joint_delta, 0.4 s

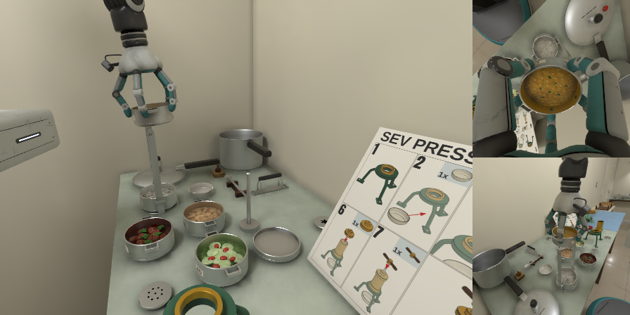R joints -59 9 121 -6 46 44, 308 380 288, 10 4 -99, 94 33 11, 97, tips 0 -57 146, 52 -18 146, 32 45 147, -33 46 147, -55 -18 147. Torso joints 774. Base. Camera 505 -295 373, 3 94 -33, 100 -4 -2

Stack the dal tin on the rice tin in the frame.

R494537488521521490485t500511499i480519494m491476495r510476495l523514495
